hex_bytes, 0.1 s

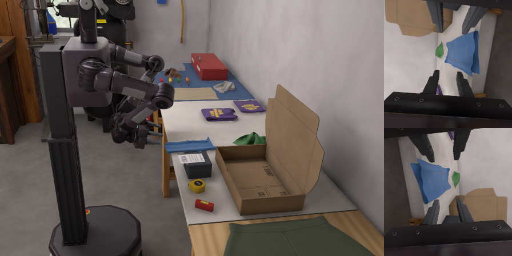R -135 819 1558, 91 25 34, 25 -97 4, 36. L -152 819 1656, 97 25 -1, -25 97 -4, 36. Base. Camera 902, 2 43 90, 100 -4 0

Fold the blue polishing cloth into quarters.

7FF7EA805800800800AC8805818804800800800ABD800800800
